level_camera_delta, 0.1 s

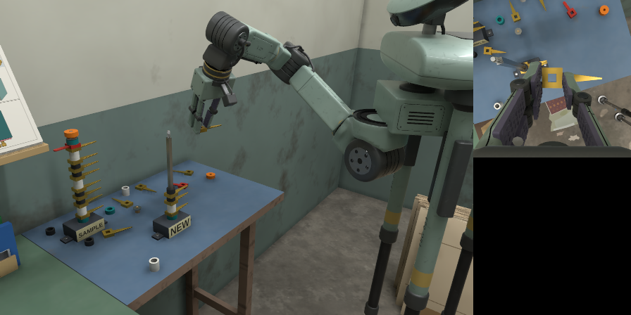R -78 307 954, -25 90 35, 81 0 59, 25. Base. Camera 608, 1 39 92, 100 -3 0

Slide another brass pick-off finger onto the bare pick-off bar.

R458478486500476501491 B500500500
